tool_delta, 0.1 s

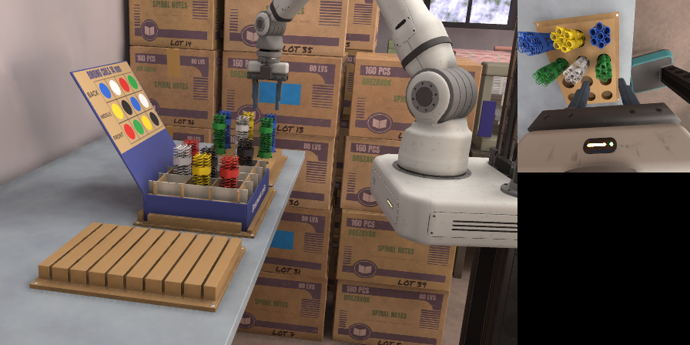R 33 267 1609, 0 100 -1, 98 0 -18, 53. Base. Camera 447, 1 28 96, 100 -4 0

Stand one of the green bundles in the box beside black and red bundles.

R507502506500501500500 B500500500
